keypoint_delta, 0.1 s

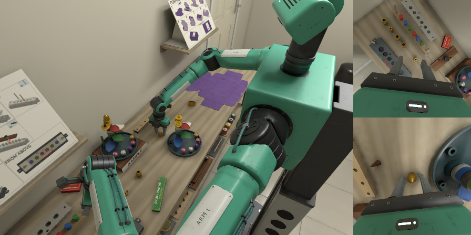R -98 946 905, 0 100 0, 91 0 -41, 42. L -307 720 354, -42 90 -8, -19 -1 98, 51. Base. Camera 975, 0 67 74, 100 0 0

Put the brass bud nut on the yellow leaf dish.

R500514500499500500499500500 L500500500 B500500500
